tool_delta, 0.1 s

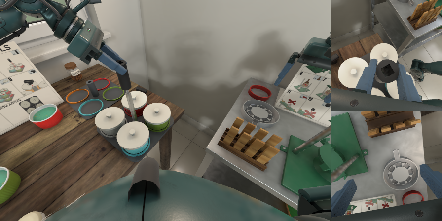R 390 244 306, 0 100 0, -78 0 62, 110. L -128 202 358, 63 77 13, 20 0 -98, 33. Base. Camera 491, 0 74 67, 100 0 0

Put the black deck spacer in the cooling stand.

R500500500 L496499505500500500491 B500500500
